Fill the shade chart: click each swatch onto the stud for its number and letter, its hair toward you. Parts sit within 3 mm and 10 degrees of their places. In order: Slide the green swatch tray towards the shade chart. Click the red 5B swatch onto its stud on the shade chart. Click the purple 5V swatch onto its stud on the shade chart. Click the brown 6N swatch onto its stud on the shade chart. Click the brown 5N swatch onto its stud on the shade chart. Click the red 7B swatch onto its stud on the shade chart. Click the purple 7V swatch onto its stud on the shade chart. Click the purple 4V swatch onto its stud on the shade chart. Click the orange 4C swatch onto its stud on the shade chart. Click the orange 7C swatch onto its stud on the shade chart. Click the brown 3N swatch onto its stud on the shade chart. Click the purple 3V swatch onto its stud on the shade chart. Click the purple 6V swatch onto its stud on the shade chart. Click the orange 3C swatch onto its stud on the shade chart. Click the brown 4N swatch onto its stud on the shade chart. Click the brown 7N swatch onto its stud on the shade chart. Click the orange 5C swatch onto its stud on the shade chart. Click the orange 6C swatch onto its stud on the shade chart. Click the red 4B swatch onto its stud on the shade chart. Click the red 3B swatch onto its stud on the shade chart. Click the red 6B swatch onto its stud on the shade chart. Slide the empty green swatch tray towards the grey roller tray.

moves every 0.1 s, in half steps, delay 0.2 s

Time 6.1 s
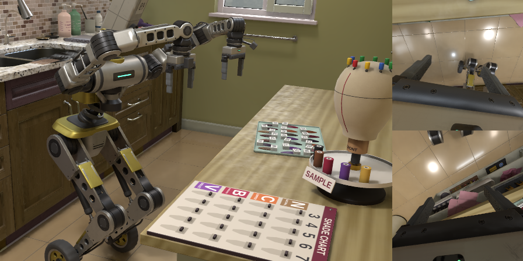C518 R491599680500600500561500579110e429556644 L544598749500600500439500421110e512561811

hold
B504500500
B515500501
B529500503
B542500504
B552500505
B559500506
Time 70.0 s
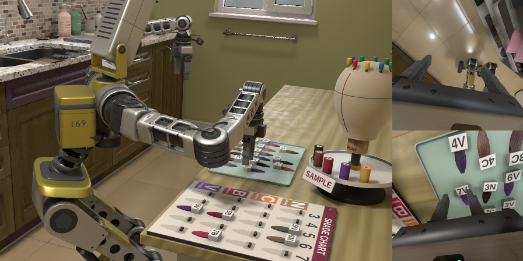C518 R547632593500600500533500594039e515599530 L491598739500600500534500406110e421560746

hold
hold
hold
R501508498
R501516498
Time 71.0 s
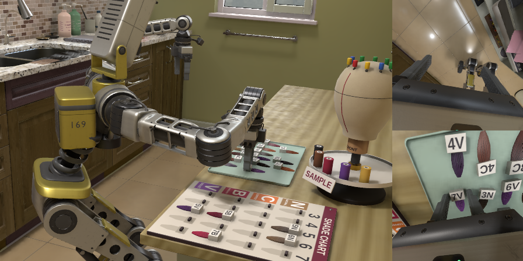C518 R547637595500600500527500596039e516599532 L491598739500600500534500406110e421561745

hold
R500500500500500500461
hold
hold
hold
R500490500
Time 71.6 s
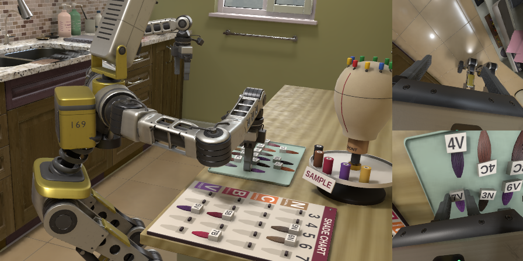C518 R547637595500600500527500596029e516599532 L491598739500600500534500406110e421561745

R500474500
R497462495500506500500
R492462483500514500500
R482464463500532500500
R470468441502554501500
R461476422502572501500
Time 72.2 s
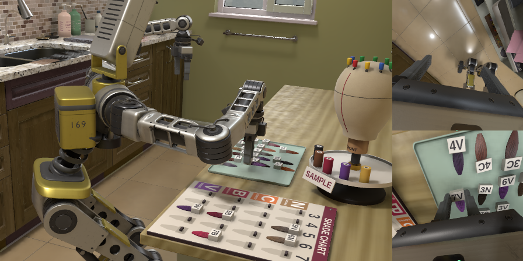C518 R546630593501600500532500595029e516597531 L491598739500600500534500406110e421561745

R454484407499586502500
R450492400499594502500
R447498397499596502500
R447500397499596502500
R449500397499596502500
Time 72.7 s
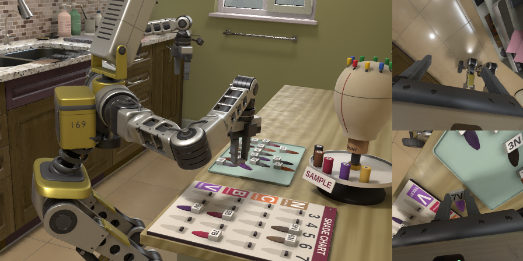C518 R536625572501600501585499553029e499595515 L491598739500600500534500406110e421561745

R449500397499596502500
R449500397499596502500
R448502399500594500500
R448502399500594500500e371452497
R449500397499596502500e373424513
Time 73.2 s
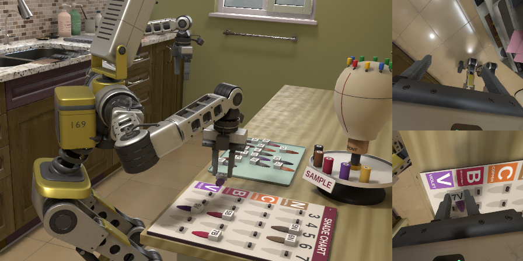C518 R523625547500600501597500475029e468593502 L491598739500600500534500406110e421561745

R449498397498596501500
R449500397500594500500
R450504395500594500500
R452506402499590502500
R457506414499580502500e464494514
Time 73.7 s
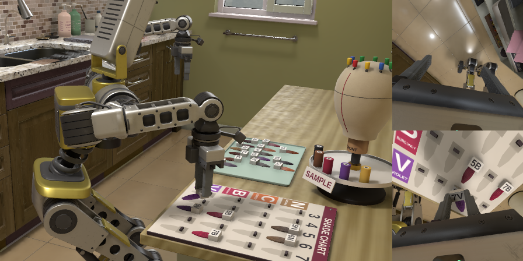C518 R508625516500600501533501406029e438581505 L491598739500600500534500406110e421561746

R465504433498562501500e475510507
R478504456498542501500
R488502476500522500500
R497500491500508500500
hold
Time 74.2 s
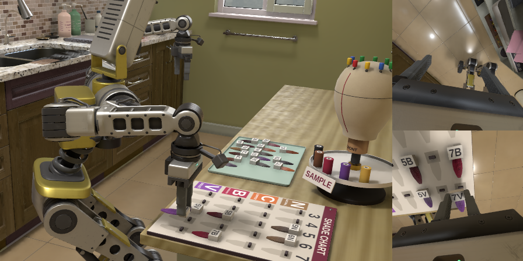C518 R498626496500600501469501405029e428580508 L491598739500600500534500406110e421561746

hold
hold
R500516500
R501532502498500501500
R499536502
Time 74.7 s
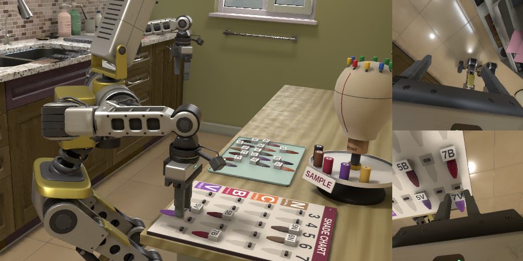C518 R498626495500600501465501406029e428580509 L491598739500600500534500406110e421561746

R500530500
R501528498
R500528500
R500534500
R500538500e499514498
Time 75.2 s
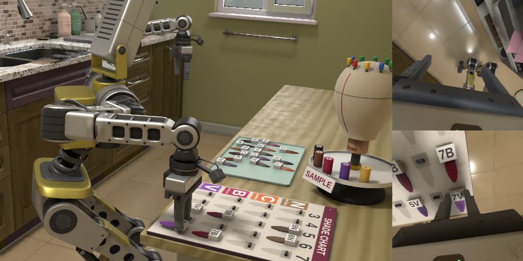C518 R498635495499600500465499406029e427581508 L491598739500600500534500406110e421561746

R500524500
R500504500
R499498502
R500494500
hold
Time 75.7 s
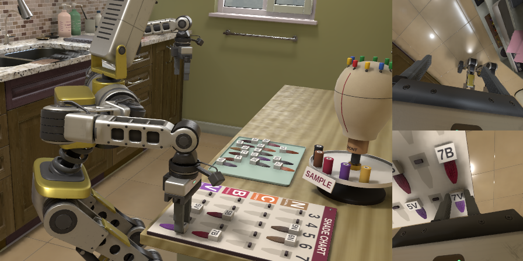C518 R498636495500600499465499406029e427582508 L490599739500600500534500406110e421561746

R500492500
hold
hold
R500492500502500501510
hold
R499498502
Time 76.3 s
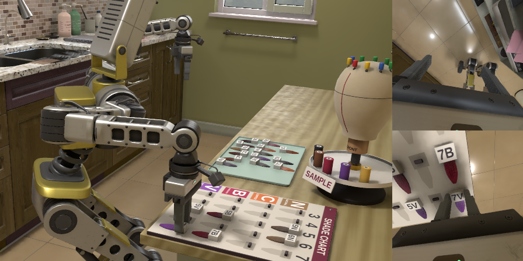C518 R498636495500600499465499406032e427582508 L491598739500600500534500406110e421561745

hold
R500494500
R500478500
R502472507500494500500
R503476518499486502500
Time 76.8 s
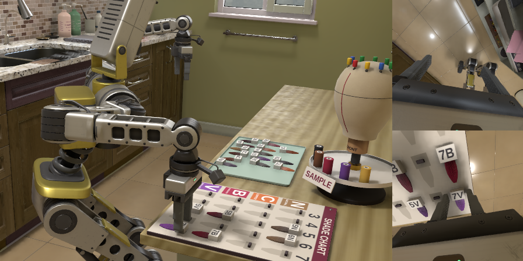C518 R498634495500600500465500406039e427581508 L491598739500600500534500406110e421561745

R510482538499470502500
R517486563500448500500e512508493
R524488588500430500500e518514489
R528492604500418500500e534514485
R530496611500410500500e549516481
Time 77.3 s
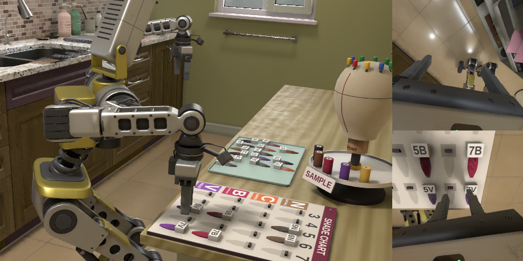C518 R501628505499600499494499400039e429581508 L491598739500600500534500406110e421561745

R531500613502408501500
R531500613502408501500
R531500613502410501500
R531500613502410501500
R531502613502410501500
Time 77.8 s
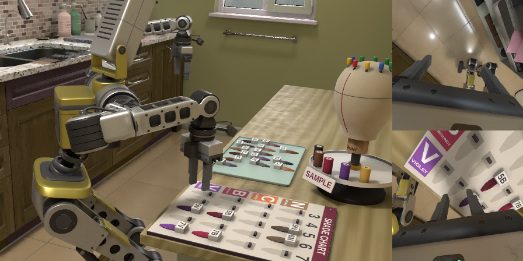C518 R509627535500600499571499429039e443584503 L491598739500600500534500406110e421561746

R529502613500408500500
R531500613500408500500
R531502613502410501500
R531506613502410501500
R531512615502410501500e632538583
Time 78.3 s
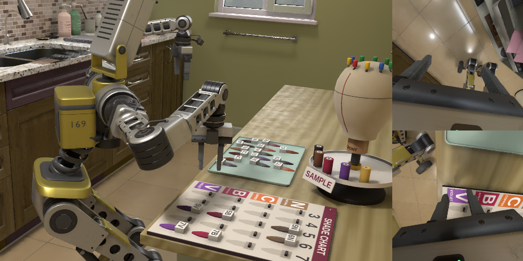C518 R517627566500600499600500507039e479592505 L491598739500600500534500406110e421561746

R531516615502410501500e612522587
R528520609502414501500e589498587
R525520597502422501500e567482576
R522518575502438499500e544474555
R514514550502460499500e525484535
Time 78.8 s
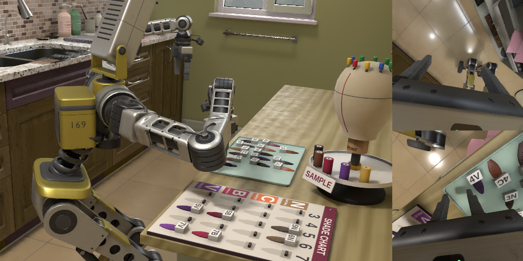C518 R524631596500600499563501578039e512600527 L491598739500600500534500406110e421561745

R507508525500480500500e514494517
R503504509500492500500
hold
R500500500
hold
